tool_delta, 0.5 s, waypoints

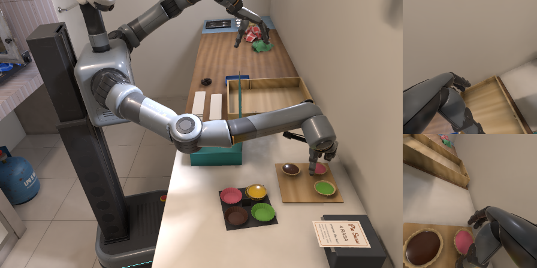R 332 664 741, 2 100 2, 62 -3 78, 77, tips 17 0 124, 28 93 125, 6 94 125, -13 40 67. L 164 376 1132, 0 100 0, -98 0 -19, 96, tips 17 13 122, 29 -106 123, 6 -107 125, -18 -107 121. Base. Camera 712, -5 57 82, 100 8 0

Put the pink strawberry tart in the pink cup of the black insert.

R500500522500500500501t500500500i500500500m500500500r500500501 L500500500 B500500500
